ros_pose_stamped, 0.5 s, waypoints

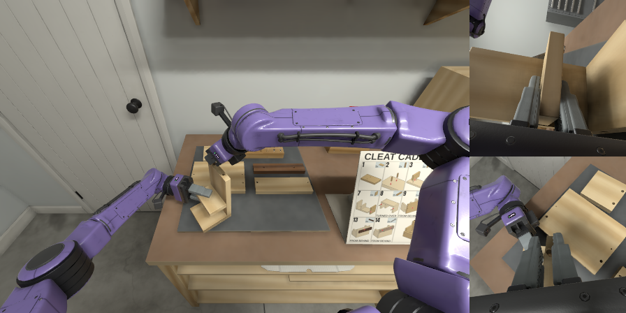R 529 -66 241, 53 36 -77, 58 -82 1, 16. L 508 -34 89, -55 -84 0, 0 0 -100, 22. Base. Head -15 43. Camera 131 -22 612, 70 -20 -68, -27 -96 0
right_pose: {position: {x: 0.5287, y: -0.0663, z: 0.2411}, orientation: {x: -0.895, y: -0.287, z: -0.328, w: 0.098}}
right_gripper: {position: 0.0162}
left_pose: {position: {x: 0.5075, y: -0.0340, z: 0.0892}, orientation: {x: -0.203, y: -0.679, z: 0.676, w: 0.203}}
left_gripper: {position: 0.0216}
base: {forward: 0.0000, left: 0.0000, turn_left: 0.000}
head: {pan: -0.270, tilt: 0.750}

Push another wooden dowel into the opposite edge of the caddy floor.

right_pose: {position: {x: 0.5284, y: -0.0658, z: 0.2565}, orientation: {x: -0.894, y: -0.287, z: -0.329, w: 0.099}}
left_pose: {position: {x: 0.5075, y: -0.0339, z: 0.0900}, orientation: {x: -0.203, y: -0.680, z: 0.675, w: 0.202}}
left_gripper: {position: 0.0000}
